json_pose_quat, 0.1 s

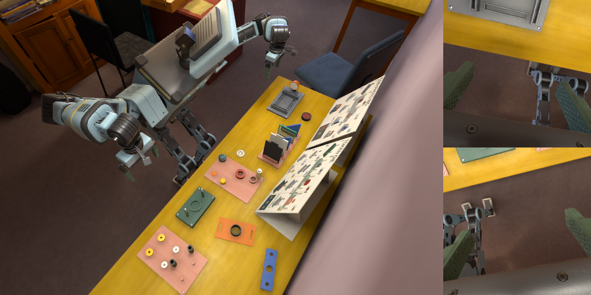R 317 -467 333, 0 0 -100, 0 -100 0, 110. L 388 350 230, -1 0 -100, -1 -100 0, 99. Base. Camera 811 -670 1112, -34 45 -83, 81 58 -1
{"right": {"position": [0.317, -0.467, 0.333], "rotation": [0.000, -1.000, 0.001, -0.001], "gripper": 0.110}, "left": {"position": [0.388, 0.350, 0.230], "rotation": [0.001, -1.000, 0.004, 0.004], "gripper": 0.099}, "base": [0.000, 0.000, 0.000]}

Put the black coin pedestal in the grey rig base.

{"right": {"position": [0.318, -0.467, 0.333]}, "left": {"position": [0.413, 0.352, 0.213], "rotation": [0.001, -1.000, 0.020, 0.004], "gripper": 0.068}}
